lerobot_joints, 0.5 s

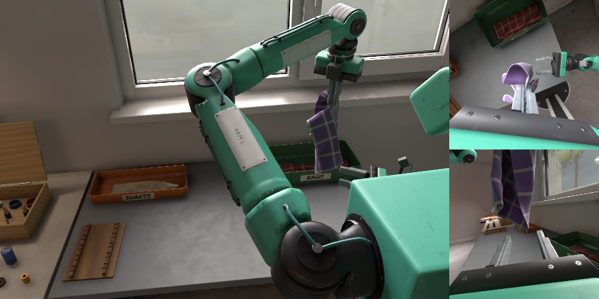R joints 24 41 -46 117 125 -13 -81, 533 -31 162, 42 90 14, 90 -43 7, 50. L joints 114 18 -84 88 108 -102 33, 560 17 405, 9 0 -100, -65 -76 -6, 2. Torso joints 578. Base. Camera -316 417 829, 85 -10 -52, -14 -99 -4
{"right_j1.pos": 24.0, "right_j2.pos": 40.6, "right_j3.pos": -45.7, "right_j4.pos": 117.1, "right_j5.pos": 125.0, "right_j6.pos": -12.7, "right_j7.pos": -81.4, "right_grip.pos": 45, "left_j1.pos": 114.2, "left_j2.pos": 18.3, "left_j3.pos": -83.5, "left_j4.pos": 88.5, "left_j5.pos": 107.8, "left_j6.pos": -102.4, "left_j7.pos": 32.6, "left_grip.pos": 2, "t1.pos": 577.7, "forward.pos": 0.0, "left.pos": 0.0, "turn_left.pos": 0.0}

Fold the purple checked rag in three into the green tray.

{"right_j1.pos": 26.3, "right_j2.pos": 39.4, "right_j3.pos": -48.0, "right_j4.pos": 116.1, "right_j5.pos": 123.9, "right_j6.pos": -11.3, "right_j7.pos": -80.0, "right_grip.pos": 31, "left_j1.pos": 114.1, "left_j2.pos": 18.3, "left_j3.pos": -83.5, "left_j4.pos": 88.4, "left_j5.pos": 107.8, "left_j6.pos": -102.4, "left_j7.pos": 32.6, "left_grip.pos": 0, "t1.pos": 577.7, "forward.pos": 0.0, "left.pos": -0.2, "turn_left.pos": 0.0}
